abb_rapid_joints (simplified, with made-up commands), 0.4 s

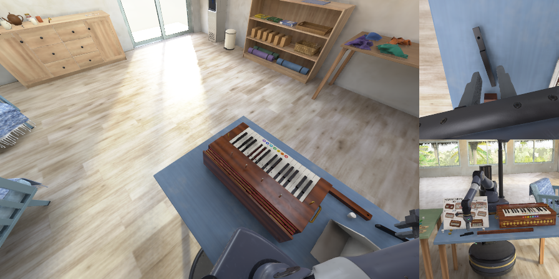R joints 36 69 49 0 61 -131, 556 -360 56, 0 0 -100, -100 -9 0, 28. Torso joints 495. Base. Camera 2 198 775, 50 38 -78, 61 -79 0
MoveAbsJ [35.9,69.4,49.1,-0.2,61.3,-130.8], v10, fine, tool0;
g_MoveTo 28.0;
Set_torso [495.3];
Set_base [0.0,0.0,0.0];

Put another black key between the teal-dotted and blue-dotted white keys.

MoveAbsJ [35.9,73.0,47.6,-0.2,59.1,-130.8], v80, fine, tool0;
